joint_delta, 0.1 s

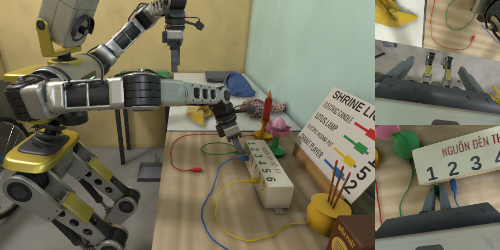R joints 99 10 -113 65 -93 59 -125, 622 -52 51, 41 2 -91, 6 -100 1, 12. L joints 134 27 -103 91 -51 98 -117, 392 95 309, 0 0 -100, 0 -100 0, 110. Torso joints 282. Base. Camera 463 -799 478, -3 91 -41, 100 4 1

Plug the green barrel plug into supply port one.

R492491503471502495483488 L498499499497499500498500
